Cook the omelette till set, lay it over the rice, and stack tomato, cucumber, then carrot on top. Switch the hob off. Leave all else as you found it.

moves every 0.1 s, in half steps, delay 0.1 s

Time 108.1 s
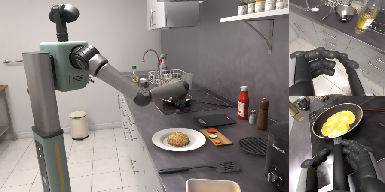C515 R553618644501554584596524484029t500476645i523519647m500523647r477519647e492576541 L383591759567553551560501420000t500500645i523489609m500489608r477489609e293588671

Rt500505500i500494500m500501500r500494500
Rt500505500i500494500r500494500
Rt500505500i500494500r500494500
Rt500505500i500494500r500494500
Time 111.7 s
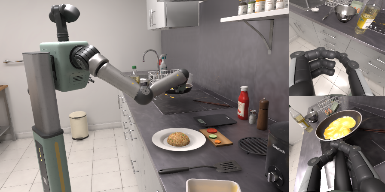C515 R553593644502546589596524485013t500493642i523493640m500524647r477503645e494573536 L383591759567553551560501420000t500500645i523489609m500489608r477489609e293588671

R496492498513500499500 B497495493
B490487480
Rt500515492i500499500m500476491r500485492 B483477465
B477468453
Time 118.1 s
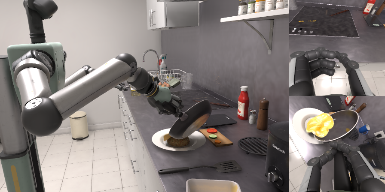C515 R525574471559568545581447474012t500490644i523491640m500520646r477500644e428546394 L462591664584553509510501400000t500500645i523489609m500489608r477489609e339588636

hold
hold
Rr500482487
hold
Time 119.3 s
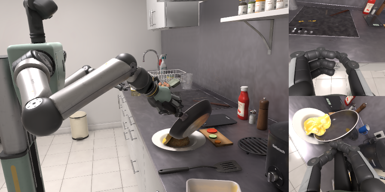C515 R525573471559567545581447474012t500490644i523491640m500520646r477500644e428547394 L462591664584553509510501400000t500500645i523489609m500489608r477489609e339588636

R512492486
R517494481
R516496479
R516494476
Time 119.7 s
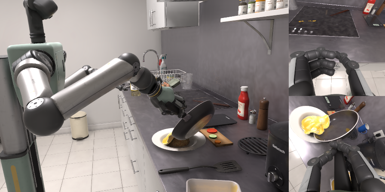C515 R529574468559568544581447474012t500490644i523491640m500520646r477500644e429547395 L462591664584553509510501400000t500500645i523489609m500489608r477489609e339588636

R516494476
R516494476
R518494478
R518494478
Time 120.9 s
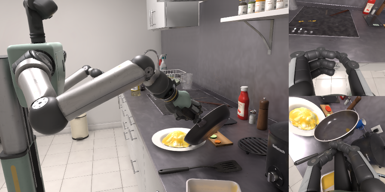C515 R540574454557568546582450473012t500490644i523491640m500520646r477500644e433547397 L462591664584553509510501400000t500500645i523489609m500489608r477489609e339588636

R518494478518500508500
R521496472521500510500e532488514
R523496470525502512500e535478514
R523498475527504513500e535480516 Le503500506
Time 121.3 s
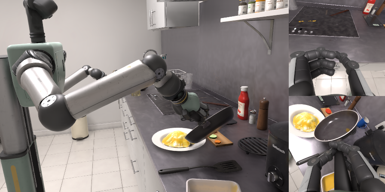C515 R544575449551568553586461468012t500490644i523491640m500520646r477500644e437546399 L462591664584553509510501400000t500500645i523489609m500489608r477489609e339588636

R519502485528504512500e538490519
R513506502529506514500t500518492r500481487e533504524 Le503504506
R509508519531510512500e525514518
R499520537531512512500e510530513 Le503510509
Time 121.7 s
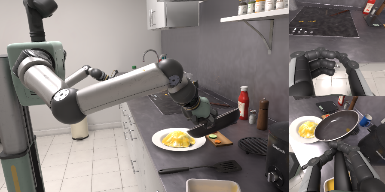C515 R549578449543563564589482458012t500491644i523491640m500520646r477500644e445544405 L462592664584554509510501400000t500500645i523489609m500489608r477489609e339587635

R496516551531512509500
R491524558529514511500
R491520561528514509500
R493524562528514509500
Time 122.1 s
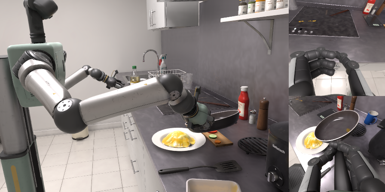C515 R548583460544556570585499447012t500491644i523491640m500521647r477500645e443553406 L462591664584553509510501400000t500500645i523489609m500489608r477489609e339588636

R491524561529514511500
R491520555528514509500
R492516549525512506500
R492512541521508505500
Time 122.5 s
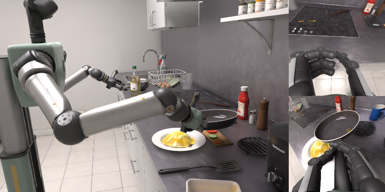C515 R547589473547549574578517440012t500492644i523491640m500521647r477500645e440563409 L462591664584553509510501400000t500500645i523489609m500489608r477489609e339588636

R495508532518506502500
R495506524514506500500
R497502517513504499500
R496498507
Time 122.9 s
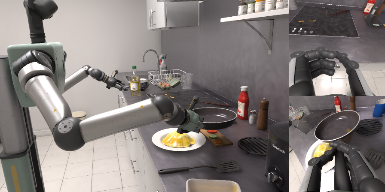C515 R547591478548545575574524438012t500492644i523491640m500521647r477501645e439567412 L462591664584553509510501400000t500500645i523489609m500489608r477489609e339588636

hold
hold
hold
hold
Rt500516492r500479485
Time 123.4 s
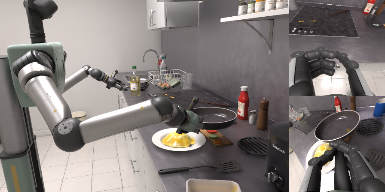C515 R547591478548545575574525438012t500492644i523491640m500521647r477501645e439568412 L462591664584553509510501400000t500500645i523489609m500489608r477489609e339588636

B503505507
B509514520
R498494507 B515524535
B521534547
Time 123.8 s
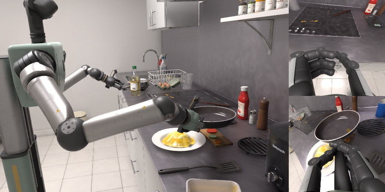C515 R550591488545544577577525441012t500492644i523491640m500522647r477501645e448568422 L458590671584553512514501401000t500500645i523489609m500489608r477489609e335588641

B525542557
B528548565
B529551571
B530553575
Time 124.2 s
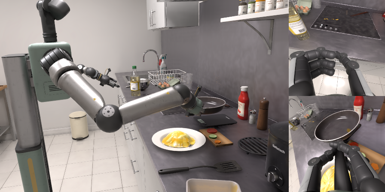C515 R560592536533545583585525453012t500492644i523491640m500522647r477501645e466568450 L441592702581554524528501404000t500500645i523489609m500489608r477489609e326588651

B529552573
B529550569
R497492497507500496500 B527545563
R497494497 B523538554
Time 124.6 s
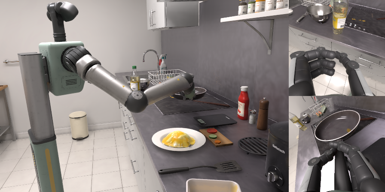C515 R560591603514545588593525473012t500492644i523491640m500521647r477501645e488568498 L408591740574553541549501413000t500500645i523489609m500489608r477489609e306588664

B518530543
B512521530
B506511516
hold
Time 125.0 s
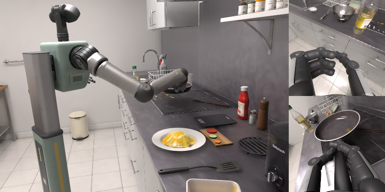C515 R552591644502545589596524486012t500492644i523491640m500521647r477501645e495568530 L384592759568554550560500420000t500500645i523489609m500489608r477489609e293588670

hold
R502496496507500499500
R499494501
hold
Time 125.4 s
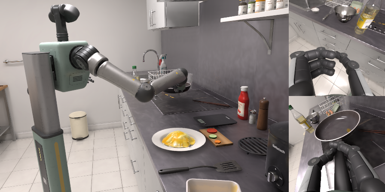C515 R552591644502545589596524486012t500492644i523491640m500522647r477501645e495568532 L383591758567553551560501420000t500500645i523489609m500489608r477489609e293588671

hold
R496494498508500500500
hold
hold
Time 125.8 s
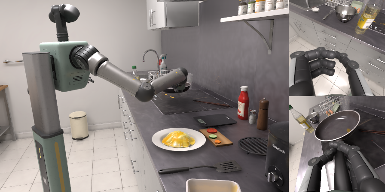C515 R552591645501545590596525486012t500492644i523491640m500522647r477501645e495568532 L382591759567553551560501420000t500500645i523489609m500489608r477489609e293588671

R497498497
R497508497507502499500
R497518494
R500530492507504502500
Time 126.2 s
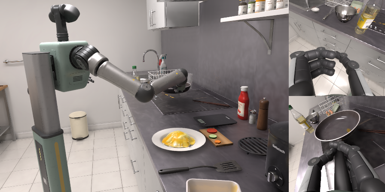C515 R552593645502544590596525486012t500492644i523491640m500522647r477501645e495568532 L383591759567553551560501420000t500500645i523489609m500489608r477489609e293588671

R502542490507506502500
R500550492
R499550493507504499500
R499544496
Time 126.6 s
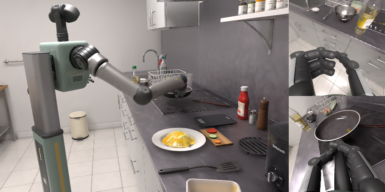C515 R553602643504545589595526483012t500492644i523491640m500522647r477501645e492572531 L383591759567553551560501420000t500500645i523489609m500489608r477489609e293588671

R499536499
R497524500
R496516498
R497506497
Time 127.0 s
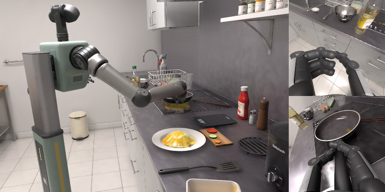C515 R553612643505545589595526482012t500492644i523491640m500522647r477501645e491575532 L383591759567553551560501420000t500500645i523489609m500489608r477489609e293588671

hold
hold
hold
R497496500
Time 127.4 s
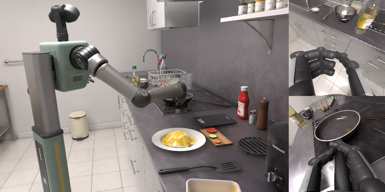C515 R553613643505545589595526482012t500492644i523491640m500522647r477501645e490575532 L383591759567553551560501420000t500500645i523489609m500489608r477489609e293588671

R497500500
R496504498
R497504497
R499504499
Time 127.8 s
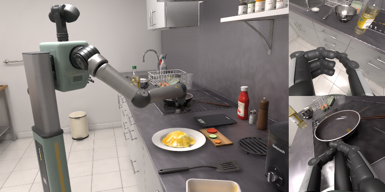C515 R553614643505545589595526482012t500492644i523491640m500522647r477501645e490575533 L383591759567553551560501420000t500500645i523489609m500489608r477489609e293588671

R499504499
R497504500
R496506498507498499500
R496506498
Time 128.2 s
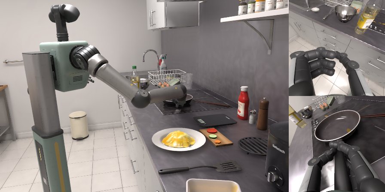C515 R553617643505544589595526482012t500492644i523491640m500522647r477501645e490576534 L383591759567553551560501420000t500500645i523489609m500489608r477489609e293588671

R496506498
R496510498
R496512498
R499494499504500499500
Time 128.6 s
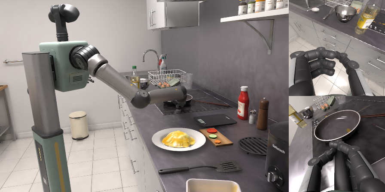C515 R553618643505542590595526483012t500492644i523491640m500521647r477500644e490577534 L382591759567553551560501420000t500500645i523489609m500489608r477489609e293588671

hold
hold
hold
hold
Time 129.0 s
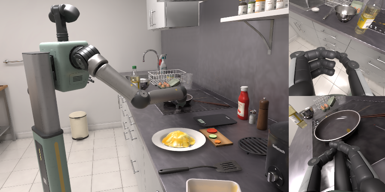C515 R553617644505543590595526483012t500492644i523491640m500521647r477501644e490577534 L383591759567553551560501420000t500500645i523489609m500489608r477489609e293588671

hold
R496498498496500501500t500511495m500485494r500486491
Rt500503499m500496499r500496498
R497500497t500499500m500501500r500501500
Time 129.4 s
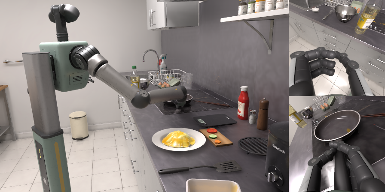C515 R553617644504545589595526482013t500492644i523491640m500522647r477501645e491576534 L382591759567553551560501420000t500500645i523489609m500489608r477489609e293588671

Ri500501500
Rt500499500i500502500r500500499
Rt500499500m500499500r500500499
Rt500497500i500505501m500502500r500503500
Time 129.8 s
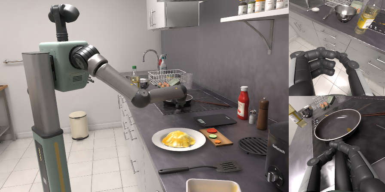C515 R553617643504545589595526483017t500490644i523491640m500525647r477503645e490576534 L382591759567553551560501420000t500500645i523489609m500489608r477489609e293588671

Rt500491500i500515504m500506500r500512500
Rt500486500i500521505m500511499r500519500
Rt500484500i500525505m500512499r500525500
Rt500487500i500520503m500511500r500524500
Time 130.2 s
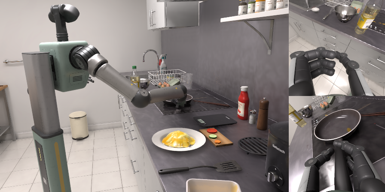C515 R553617643504545589595526482030t500482645i523504643m500530647r477512645e491576534 L382591759567553551560501420000t500500645i523489609m500489608r477489609e293588671

Rt500489500i500519502m500510500r500515501
Rt500491500i500516501m500509500
Rm500505500r500502501
Rt500496500m500502500
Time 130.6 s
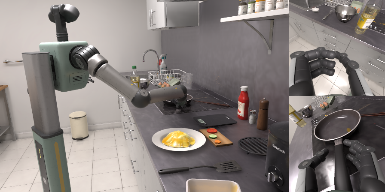C515 R553617643504545589595526482057t500468645i523528647m500543647r477534646e490576534 L382591759567553551560501420000t500500645i523489609m500489608r477489609e293588671

Rm500499500
R499494499m500498500
R499480499m500497500
R499464499m500497500
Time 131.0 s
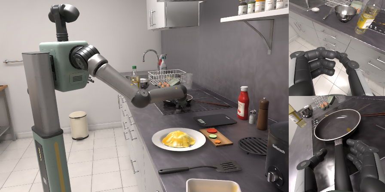C515 R553616643504545589595526482062t500464645i523534647m500544647r477535646e491576534 L382591759567553551560501420000t500500645i523489609m500489608r477489609e293588671

R497448494m500497500
R496434487m500497500
R495424477m500497500
R494422470m500497500
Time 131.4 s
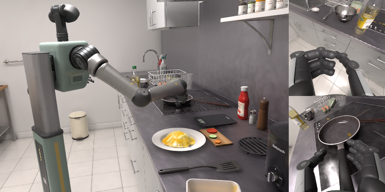C515 R553605642505545589595526482059t500464645i523534647m500541647r477535646e491572530 L383591759567553551560501420000t500500645i523489609m500489608r477489609e293588671

R494428470m500497500
R495440474m500496500
R498456483
R497472489m500497500
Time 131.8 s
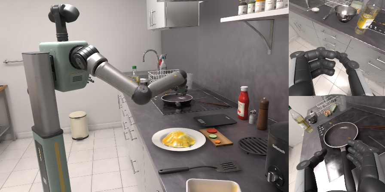C515 R552591636505545589595526482055t500464645i523534647m500537647r477535646e492568525 L382591759567553551560501420000t500500645i523489609m500489608r477489609e293588671

R497486494
hold
hold
hold
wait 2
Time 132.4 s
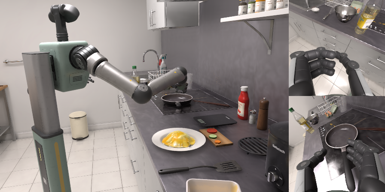C515 R552588635504544589595526482053t500464645i523534647m500535647r477535646e492567524 L383591759567553551560501420000t500500645i523489609m500489608r477489609e293588671

R500500497
hold
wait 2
R496492498e501490499 L499492499e501494501
R496476498e501474499 L499478499e501478501
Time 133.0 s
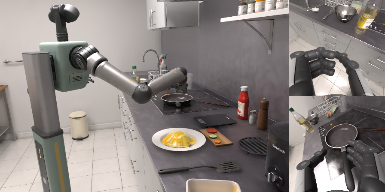C515 R552588635504544589595526483053t500464645i523534647m500535647r477535646e492567524 L383591759567553551560501420000t500500645i523489609m500489608r477489609e293587671

R499460499e501460499 L499460499e500462503
R499452499e501456501 L497452497e498456504
R499454499e501458501 L496454498e500456506
R499458499e500460503 L497460500e501460501
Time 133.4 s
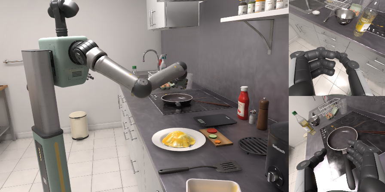C515 R552580635504544590595526482053t500464645i523534647m500535647r477535646e493560523 L382583759567553551560501420000t500500645i523489609m500489608r477489609e293581671

R499474499e500470503 L499474499e503472497
hold
hold
hold
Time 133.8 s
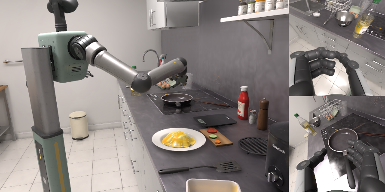C515 R552576635504544589595526482053t500464645i523534647m500535647r477535646e492554523 L382579759567553551560501420000t500500645i523489609m500489608r477489609e293575671

hold
hold
B500500499
B501499494
B502498487
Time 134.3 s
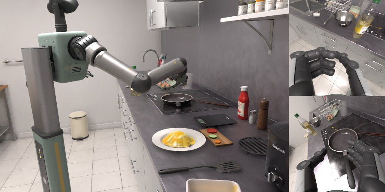C515 R552576635505544589595526482053t500464645i523534647m500535647r477535646e492554523 L383578759567553551560501420000t500500645i523489609m500489608r477489609e293575671

B503497480
L501498499 B503496474
B504495468
B505494460
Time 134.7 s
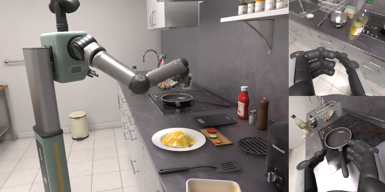C515 R557576623511545589594526476053t500464645i523534647m500535647r477535646e490554517 L396579758571553547555501416000t500500645i523489609m500489608r477489609e299575675

B506494454
B507493448
B508492443
B508491438
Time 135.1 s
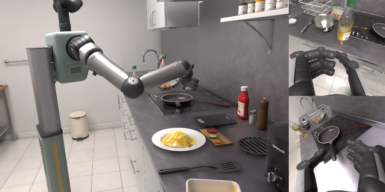C515 R564576591525544586588526461053t500464645i523534647m500535647r477535646e480554496 L428579751577553534540501408000t500500645i523489609m500489608r477489609e321575686

B508490433
B509489429
B510489425
B510488423
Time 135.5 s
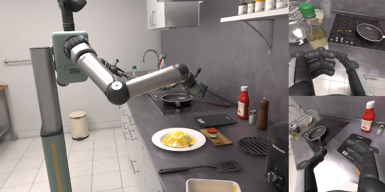C515 R566576555540544580580526445053t500464645i523534647m500535647r477535646e469554480 L462578737582553520523501403000t500500645i523489609m500489608r477489609e341575692

B510488419
B510488418
B510487415
B510487416
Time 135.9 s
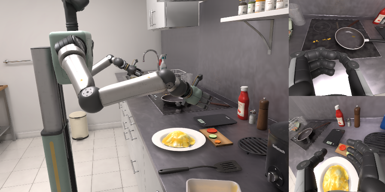C515 R559576507559544568564526428053t500464645i523534647m500535647r477535646e447554458 L502579710585553499498501400000t500500645i523489609m500489608r477489609e373575696

B510488416
B511488415
B511487416
B511487417
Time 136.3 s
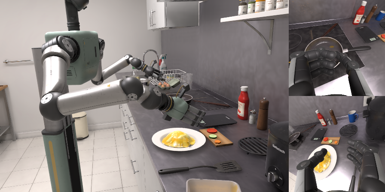C515 R536576456575544548541526413053t500464645i523534647m500535647r477535646e411554440 L539579666581553475470501405000t500500645i523489609m500489608r477489609e415575688

B510488419
R496498498 B509489422
B509489426
B509489429
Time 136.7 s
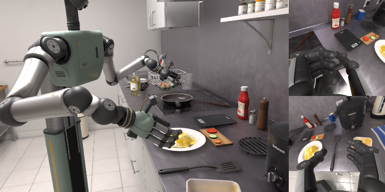C515 R507576420585544529519526405053t500464645i523534647m500535647r477535646e381554433 L559578623573553457448501414000t500500645i523489609m500489608r477489609e443575674

B508490435
B508491439
B508492443
B507493448
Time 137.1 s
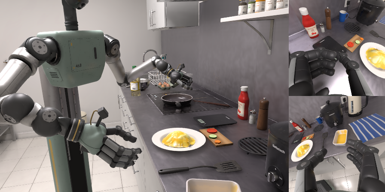C515 R481576399588544515503526403053t500464645i523534647m500535647r477535646e362554433 L566578591564553445435501424000t500500645i523489609m500489608r477489609e459575662

B505494455
B505494461
B504495468
B503496474
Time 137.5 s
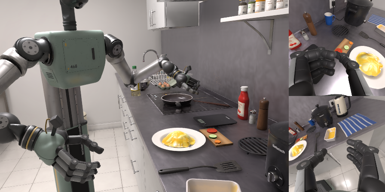C515 R459576386590544503490526404053t500464645i523534647m500535647r477535646e344554436 L569578565557553437426501433000t500500645i523489609m500489608r477489609e472575648

B503497481
B502498488
B501500495
hold
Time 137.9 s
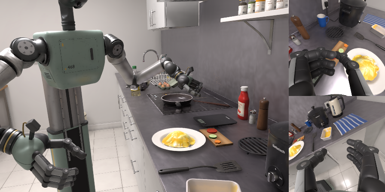C515 R450576381590544499486526405053t500464645i523534647m500535647r477535646e337554437 L569578554554553435422501437000t500500645i523489609m500489608r477489609e477575642

hold
hold
hold
hold
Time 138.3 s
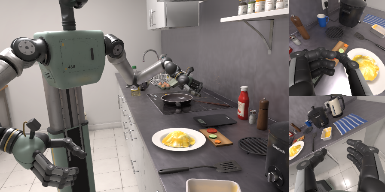C515 R450576382590544498485526405053t500464645i523534647m500535647r477535646e337554437 L569579555553553434422501437000t500500645i523489609m500489608r477489609e478575642

Lt500503501i500499503m500500503r500499503
Lt500520506i500486522m500492519r500486522
Lt500544507i500454536m500470536r500454536
Lt500558503i500421520m500447534r500421520
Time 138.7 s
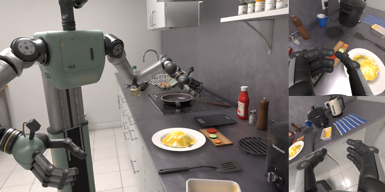C515 R450576381590544498486526405053t500464645i523534647m500535647r477535646e337554437 L569578555553553435422501437006t500509649i523482624m500485621r477482624e478575642

Lt500555496i500432503m500451518r500432503
Lt500537493i500459489r500459489
Lt500524492i500484491m500485498r500484491
Li500490492r500490492
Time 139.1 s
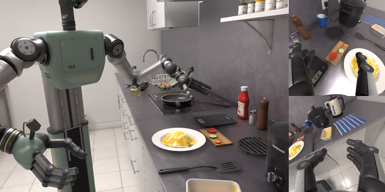C515 R450576382590544498486526405053t500464645i523534647m500535647r477535646e337554437 L569578555554553435422501437117t500566649i523406636m500432648r477406636e478575642

Lt500507497
L500502503501502501500t500500499m500504500
L504510504506504503500t500495500m500508500
L508520506511506506500t500491500m500510500
